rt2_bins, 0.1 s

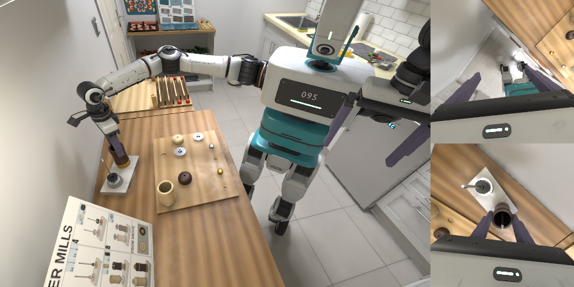R 464 -618 113, 0 0 -100, -35 -94 0, 55. L 343 143 382, 0 0 -100, 0 -100 0, 128. Base. Camera 791 -37 719, -64 -28 -71, -44 90 4

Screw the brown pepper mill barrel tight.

0 128 128 128 128 128 128 167 128 128 128 128 128 128 0 128 128 128
